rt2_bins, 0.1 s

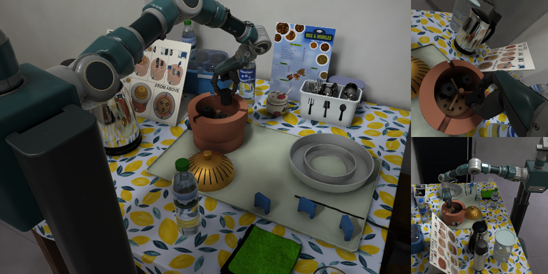R 117 -711 192, 0 -1 -100, 94 34 0, 31, tips 15 23 124, 23 70 126, 6 70 125, -10 42 56, -22 41 51. Base. Camera -560 183 845, 53 -60 -60, -77 -63 -4

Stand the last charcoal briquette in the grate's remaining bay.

0 128 127 122 128 128 128 212 128 128 128 128 128 128 128 128 128 128 128 128 128 128 128 128 128 128
